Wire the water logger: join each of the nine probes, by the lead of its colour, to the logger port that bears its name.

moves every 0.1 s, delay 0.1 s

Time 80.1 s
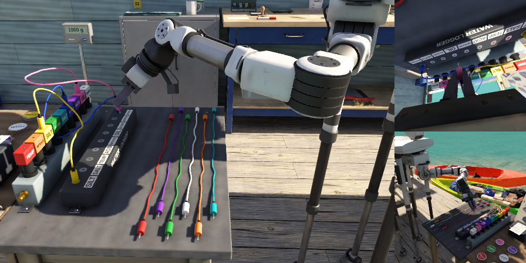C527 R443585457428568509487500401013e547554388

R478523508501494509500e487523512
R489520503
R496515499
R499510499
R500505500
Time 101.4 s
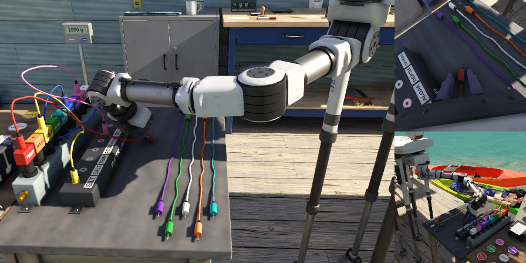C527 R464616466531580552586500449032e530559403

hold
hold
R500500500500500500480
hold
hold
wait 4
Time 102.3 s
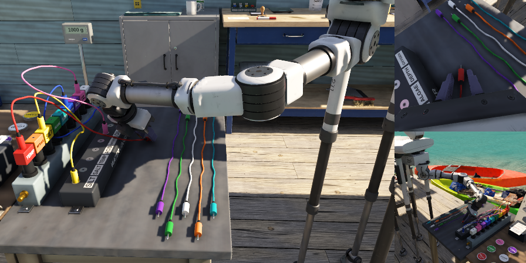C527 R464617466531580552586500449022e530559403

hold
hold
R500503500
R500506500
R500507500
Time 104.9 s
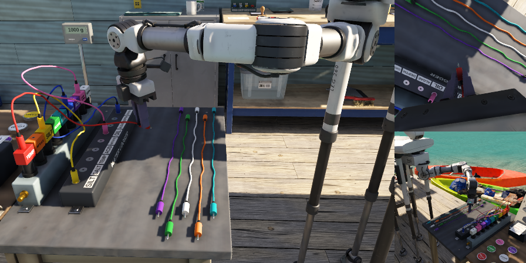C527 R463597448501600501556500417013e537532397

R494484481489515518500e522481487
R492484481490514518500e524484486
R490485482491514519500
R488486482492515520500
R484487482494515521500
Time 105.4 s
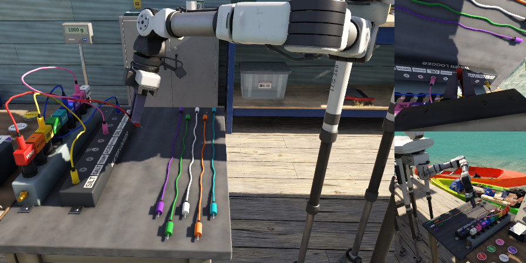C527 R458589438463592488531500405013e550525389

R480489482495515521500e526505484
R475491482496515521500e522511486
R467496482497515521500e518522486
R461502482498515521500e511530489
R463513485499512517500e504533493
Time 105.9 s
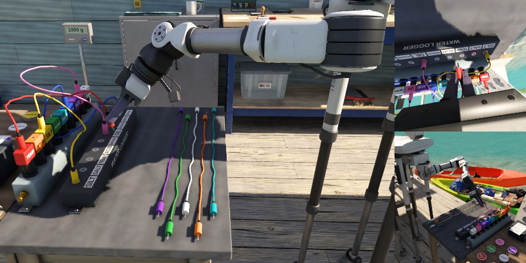C527 R443585429429570497504500400013e560533381

R469521489500509513500e498535497
R478523494501505508500e496530499
R488520498e495520501
R496515500500500501500e497512501
R499511500
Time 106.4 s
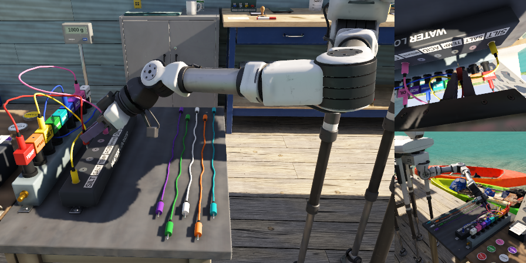C527 R433595426420560504495500400013e559546381

hold
hold
hold
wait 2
R500505501
R500510502
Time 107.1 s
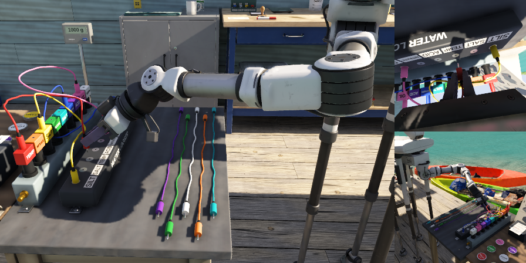C527 R433597426420560504495500400013e559547381

R500510501
R500508500
R500507500
R500507500
R500508500
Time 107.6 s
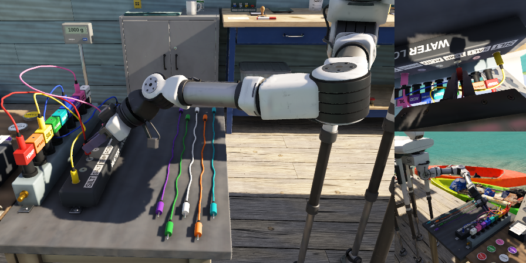C527 R433602426420560504495500400013e558551381

R500508500
R500508500
hold
hold
R499507500501500499500
R499511500500500498500
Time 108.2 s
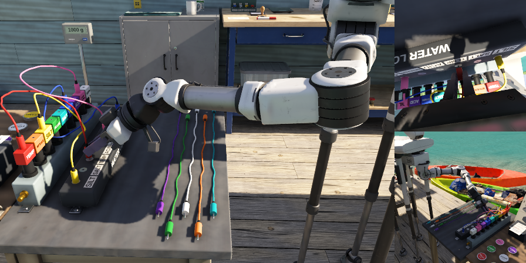C527 R433603426420560504495500400013e559553381

R499514500500500497500
R499516500e496501502
R499516500500500497500
hold
R499515500
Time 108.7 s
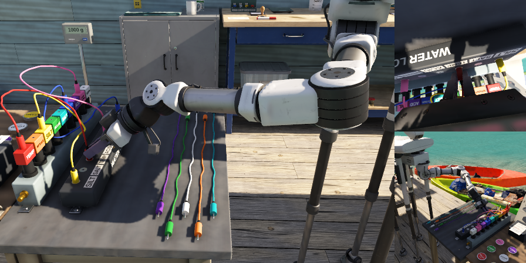C527 R433605426420560504495500400013e558553382

hold
hold
R499510500501500497500
R499505500501500498500
R499502500500500499500
R499499500
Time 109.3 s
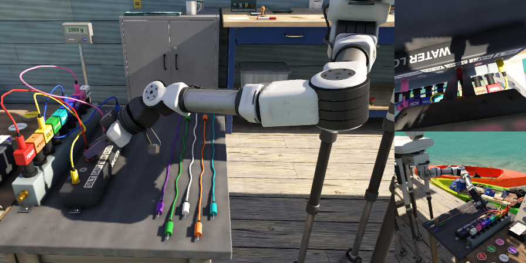C527 R433605426420560504494500400013e559553381

hold
R500499500500500500500
hold
hold
R500499500500500500515
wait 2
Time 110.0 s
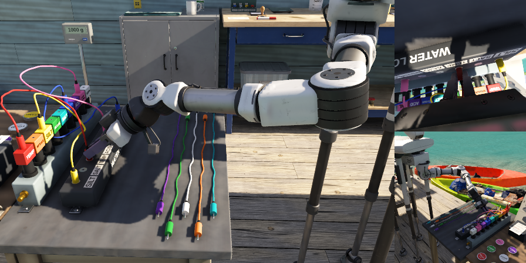C527 R433605426420560504495500400013e559553381

hold
hold
R500500500
R501499500
R511493499
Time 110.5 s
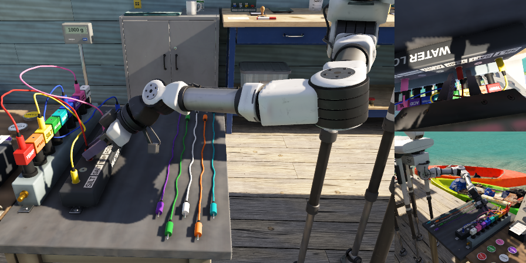C527 R433604426420560504494500400028e559553381

R523484499e520488491
R535475498e529479488
R542470499500498498500
R541474501500491491500
R537481504501484484504e500460503
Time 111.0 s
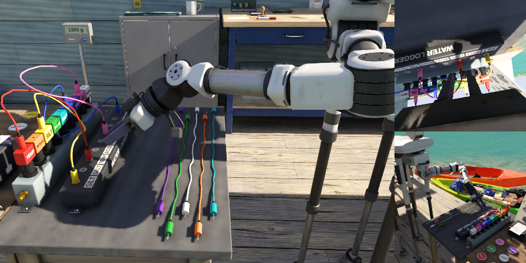C527 R451591425423564500500500400028e571542376

R531489512502481480500
R527494520503481480500
R523500529504480480500
R519505536505480481500e457486522
R516507541507480481500e456490525
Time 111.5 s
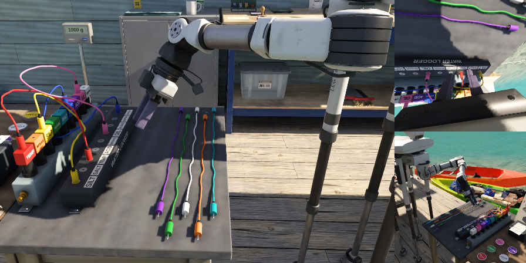C527 R465589437454587483535500406032e556528384

R516508543509480482500
R516508544510481483500
R515508545511481484500
R515508545512481485500e472511520
R514507546513481486500e477513517
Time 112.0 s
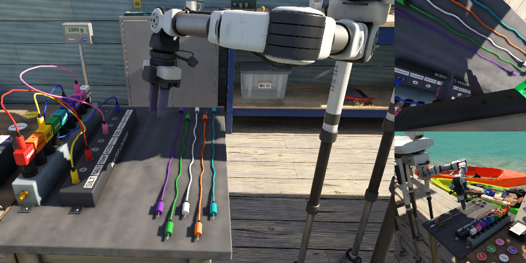C527 R473594461490599491567500425032e538531397

R514507546514481487500e481517514
R513508546515481488500e485520511
R513508547517481489500
R512508547517481490500
R511509547518481492500
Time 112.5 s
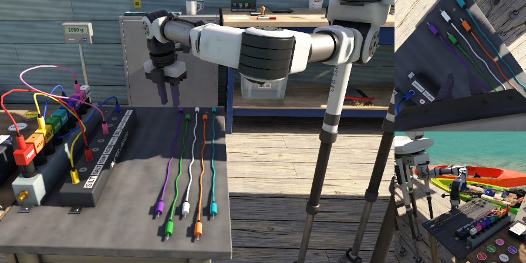C527 R481598486511597521589500454032e530542402

R511509547518481493500e500529499
R510510546519481495500e502529499
R508511544518481496500
R507513536516484498500
R505514528513488499500
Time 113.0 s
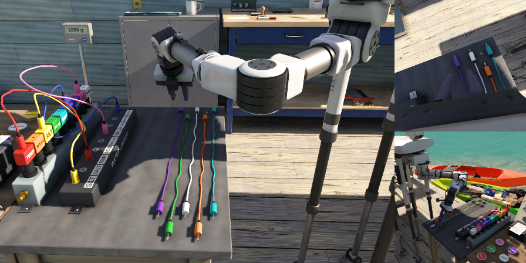C527 R486603510508584554599500486032e531558402

R503514516507493500500
R501513506503497500500
R500508501
hold
hold
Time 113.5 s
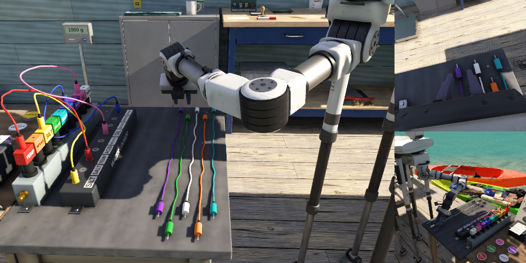C527 R487608514504580560600500493032e532564402

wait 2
R497508505500499500496
R494516509500498500500e494504508
R494520508500498500500e495505507
R497519505
R499515502
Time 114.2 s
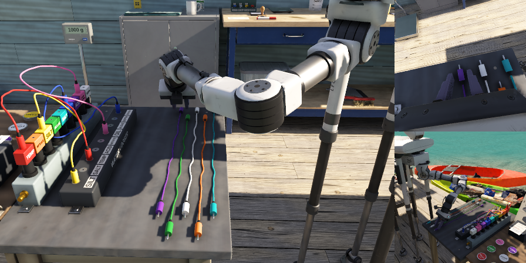C527 R485616517503580560600500495028e531567405

R499511500
R500506500
hold
R500505500499500499473
hold
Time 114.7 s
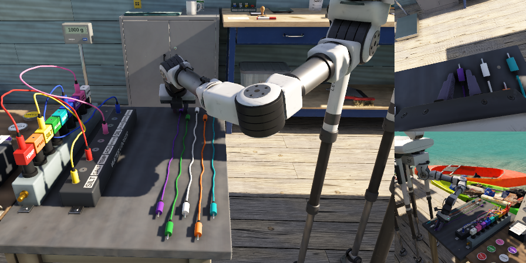C527 R484618518502579561600501496014e531568405

hold
R504505500499500499500
hold
hold
R503492500
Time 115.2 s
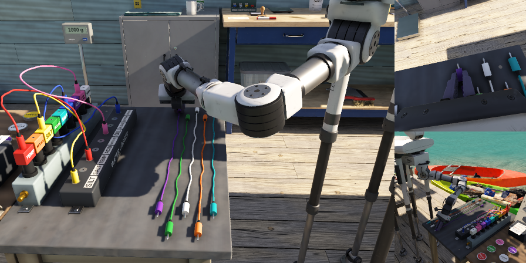C527 R484618517501579561600501496012e531568405

R503480500497502499500
R501471496492509500500
R502470491486516501500e482461512
R501469488484519503500e481456516
R499469487483520504500e483458518
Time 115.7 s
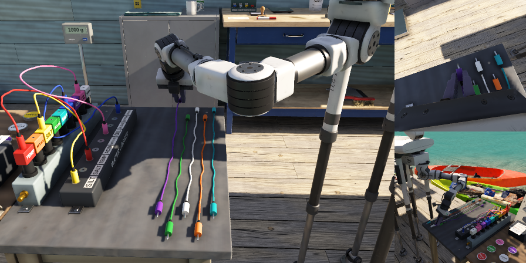C527 R485604514510589544597501476012e524553409

R497470486483520505500e486460519
R495472485483519506500
R492473484484519508500
R489474483485520509500
R486475481486520510500
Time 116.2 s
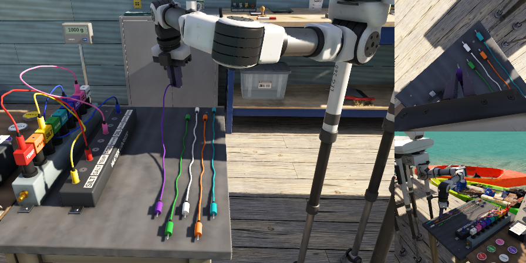C527 R482589506508599512582501443012e519534419

R484476480486519510500
R482477479487519512500e504472505
R480478479488519513500e507474501
R478479479489519514500e509478497
R476479480490519514500e510483493
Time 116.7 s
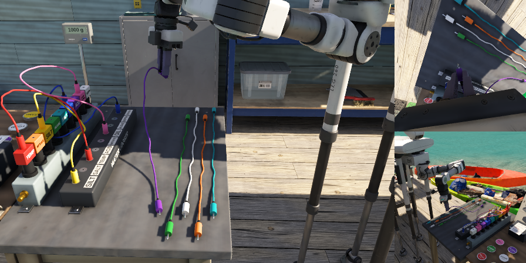C527 R471577495484598490556500417012e522521420

R473478480491519515500e512484490
R469479480492519516500e512490487
R463480481493519517500e509507482
R457481481495518518500
R450484481496516518500
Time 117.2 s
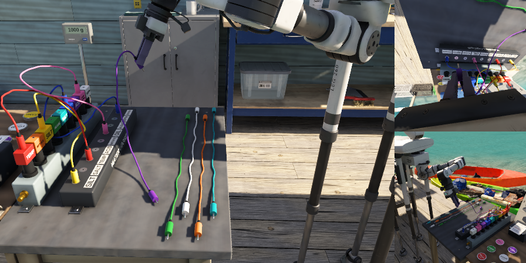C527 R453566484451586488524500403012e527519413

R445486482497515518500e506508488
R442488484498513517500e503511491
R441491485499512516500e499515495
R443500486500510515500e496520497
R448511487501509513500e494525498
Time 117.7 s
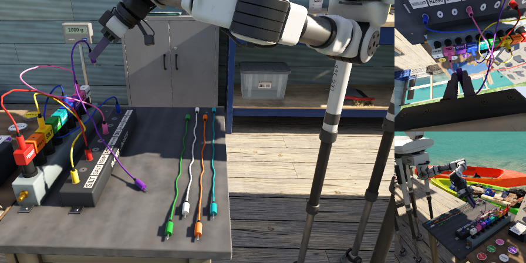C527 R422560475426567499500500400012e527526409

R463524492501506509500e494526499
R479534497501503505500e494524501
R490531501
R495523501
R498514500
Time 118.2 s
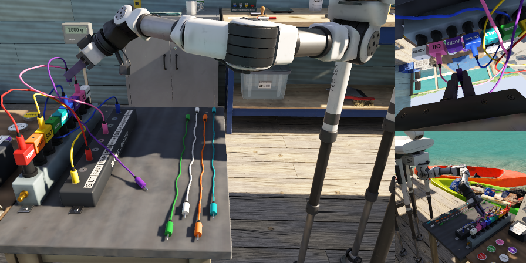C527 R411574473420560505494500400012e525538409

R500509500
hold
hold
R500500500
hold
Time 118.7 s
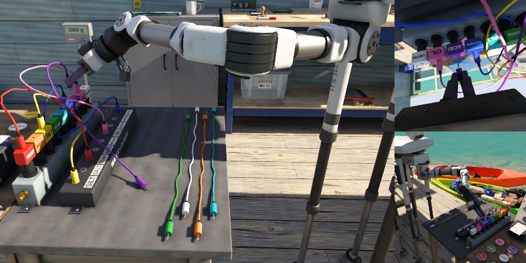C527 R411576473420560505494500400012e525539409

hold
R500505500
R500510499
R500511499
R500508499
R500506500
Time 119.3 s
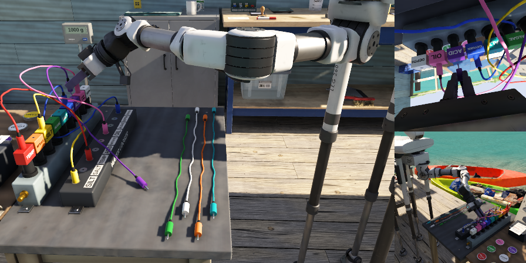C527 R411580473420560505494500400012e525542409

R500507500e499500501
R500508500
R500508500
hold
hold
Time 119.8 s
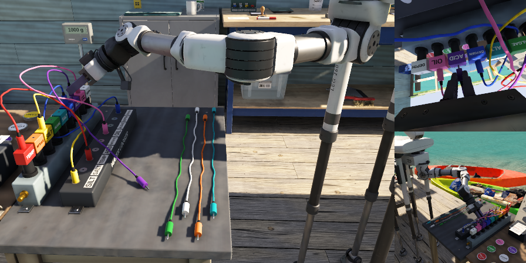C527 R411583473420560505494500400012e524543409

hold
R500507499499500499500
R499512499499500498500
R499514499500499497500
R499517499500499496500
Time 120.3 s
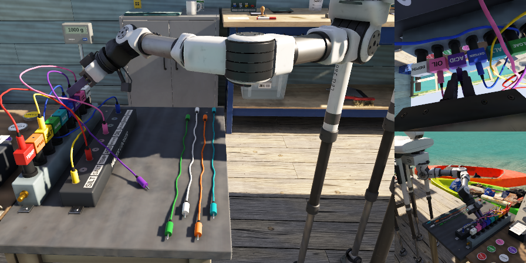C527 R411584473420560505494500400012e524543409

R499518499
R499516499500500496500
hold
hold
R499510499500500497500
R499505499500500498500
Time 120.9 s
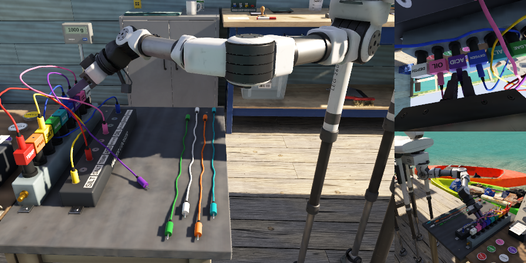C527 R411585473420560505494500400012e524544409

R499502499
R499500499499499499500e500494501
R499499499
R499499499500500500500
R499499499500500500500
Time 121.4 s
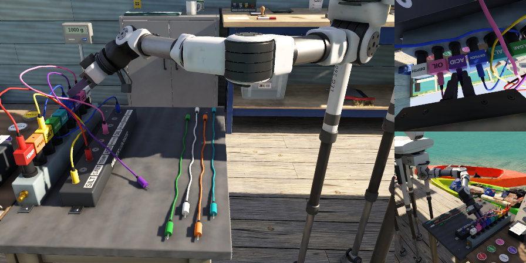C527 R411585473420560504495500400012e524543409

hold
R499499499500500500516
hold
hold
hold
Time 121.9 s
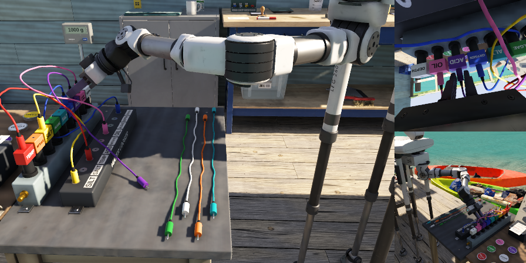C527 R411585473420560505494500400028e524543409

R502498501
R511492500
R522484499
R535475498e517481482
R544468498
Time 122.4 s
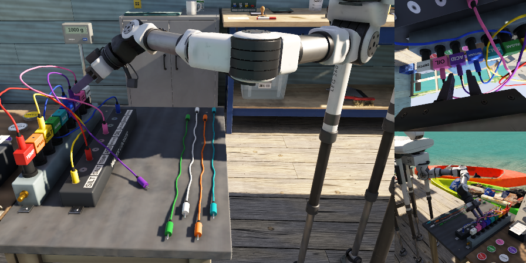C527 R420578473420560505494500400028e529539404

R548465498
R548466498499500498500e525476481
R548468499499504493500e526469485
R547470500498508487500
R545475498497511482500
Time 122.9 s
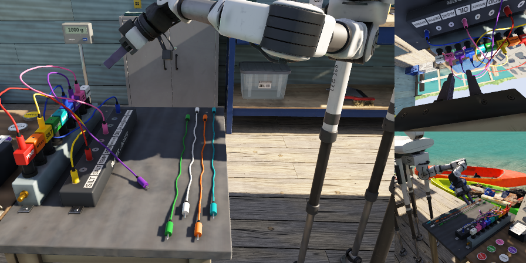C527 R445559471426567508489499401028e543525394

R542480497497514478504
R536490493496515476500
R529500487494516476500
R521513481493516477500
R513524475492516478500e493505503
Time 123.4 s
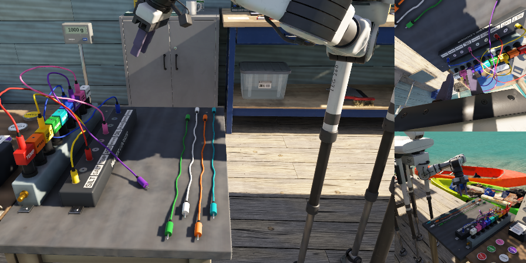C527 R463557465462591515462499407032e547520393

R507533469491515478500e490506505
R504537466489515479500
R503538465488515480500
R502538464487514481500
R501537463486514482500e483506513
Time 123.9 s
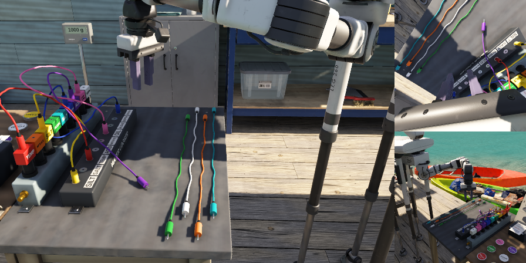C527 R465577447501600499438500422032e539526397

R500536462485515483500e482505515
R500535461483515484500e482507515
R499535461482515485500e483502517
R498532460482514487500e484495519
R497529460483513488500e485501517
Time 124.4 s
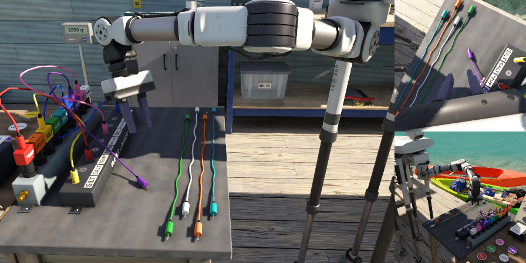C527 R465597426525590465419500442032e530527406

R497527466485511491500
R497527476489509494500
R498521487494505497500
R499514495497502499500
R500507499
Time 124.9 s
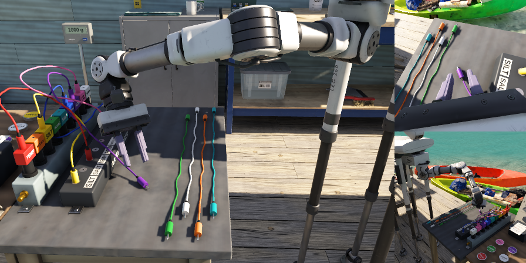C527 R464609415529580447412500453032e525533409

hold
hold
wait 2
R503506498500499500500
R505513496500498500500
R505516496
